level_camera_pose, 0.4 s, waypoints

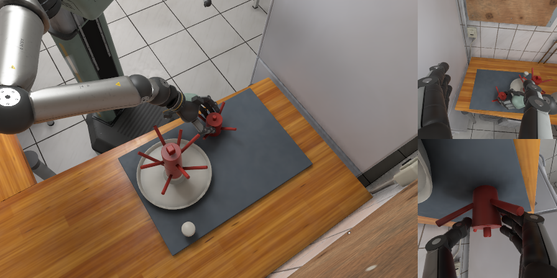R 42 897 502, 68 73 3, -5 0 100, 52, tips 0 -37 145, 23 25 147, 0 33 147, -23 30 147. L 77 533 671, 52 42 -75, -83 1 -56, 126, tips 0 76 145, 23 -74 147, 0 -74 147, -23 -74 147. Base. Camera 1846, 3 90 43, 100 -4 0
R510724376568573503495500600052t500500500i500500500m500500500r500500500 L519633418552542425417501444126t500500500i500500500m500500500r500500500 B500500500

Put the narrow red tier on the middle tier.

R510722376568573503496500600033t500515497i500493498m500492498r500492498 B501500500
